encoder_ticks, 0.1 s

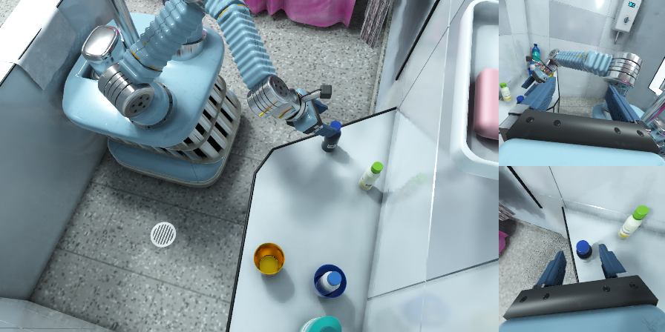R joints -60 69 -101 110 -80 -75 -94, 607 -152 159, 60 35 -71, 51 -86 0, 63. L joints 16 6 10 106 61 95 67, 404 110 367, -17 -98 -7, -99 17 0, 94. Torso joints 192. Camera 585 -676 955, -15 39 -91, 96 29 -3
1369,2833,900,3294,1140,1196,982,63,2226,2121,2163,3250,2741,3124,2814,94,192

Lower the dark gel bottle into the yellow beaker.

1384,2849,928,3280,1164,1212,981,63,2226,2121,2163,3250,2741,3124,2814,94,191
